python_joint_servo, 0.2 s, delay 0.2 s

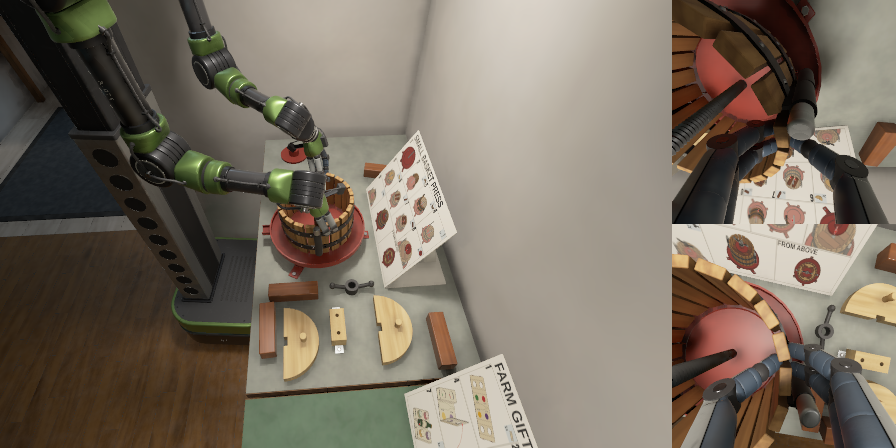R joints 12 -2 96 39 -102 53, 485 -219 189, 30 6 -95, 40 -92 7, 4, tips 0 -10 144, 12 11 146, -12 11 147. L joints -41 3 91 -36 -94 -58, 463 -18 188, 28 -20 -94, 24 96 -13, 5, tips 0 12 144, 12 -11 146, -12 -11 146. Torso joints 816. Base. Camera 520 -830 950, -2 63 -78, 100 4 1
right.servo_j([0.204, -0.031, 1.670, 0.679, -1.774, 0.931])
right.gripper.move(0.004)
right.move_thumb(0.000, -0.010, 0.144)
right.move_index(0.012, 0.011, 0.146)
right.move_middle(-0.012, 0.011, 0.147)
left.servo_j([-0.716, 0.045, 1.586, -0.637, -1.643, -1.010])
left.gripper.move(0.005)
left.move_thumb(0.000, 0.012, 0.144)
left.move_index(0.012, -0.011, 0.146)
left.move_middle(-0.012, -0.011, 0.146)
torso.move(0.816)
base.move(0.000, 0.000, 0.000)

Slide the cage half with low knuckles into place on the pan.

right.servo_j([0.209, -0.042, 1.682, 0.685, -1.771, 0.920])
right.gripper.move(0.000)
right.move_thumb(0.000, 0.020, 0.125)
right.move_index(0.012, -0.015, 0.133)
right.move_middle(-0.012, -0.016, 0.132)
left.servo_j([-0.726, 0.037, 1.596, -0.649, -1.648, -0.998])
left.gripper.move(0.000)
left.move_thumb(0.000, -0.018, 0.125)
left.move_index(0.012, 0.014, 0.133)
left.move_middle(-0.012, 0.015, 0.132)
